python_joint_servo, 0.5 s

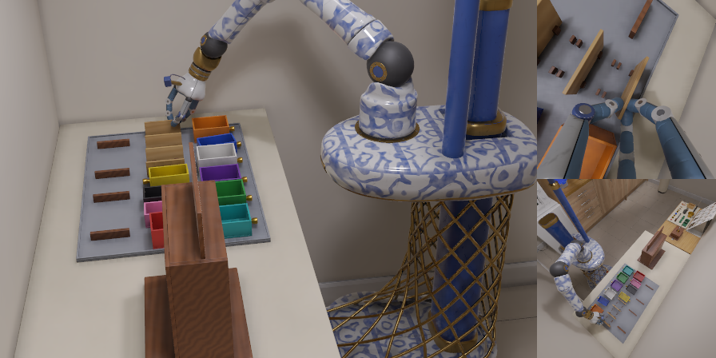R joints 47 53 10 87 36 22 15, 590 -336 855, 50 1 -87, 3 -100 0, 4, tips 0 -13 147, 6 4 147, -7 5 146. Torso joints 558. Base. Camera 543 1784 1871, -9 -86 -50, -99 12 -3
arm.servo_j([0.812, 0.924, 0.168, 1.514, 0.620, 0.387, 0.269])
arm.gripper.move(0.004)
arm.move_thumb(0.000, -0.013, 0.147)
arm.move_index(0.006, 0.004, 0.147)
arm.move_middle(-0.007, 0.005, 0.146)
torso.move(0.558)
base.move(0.000, 0.000, 0.000)

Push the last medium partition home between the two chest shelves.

arm.servo_j([0.802, 0.883, 0.155, 1.533, 0.617, 0.407, 0.288])
arm.gripper.move(0.017)
arm.move_thumb(0.000, 0.011, 0.132)
arm.move_index(-0.017, -0.012, 0.126)
arm.move_middle(0.016, -0.010, 0.126)
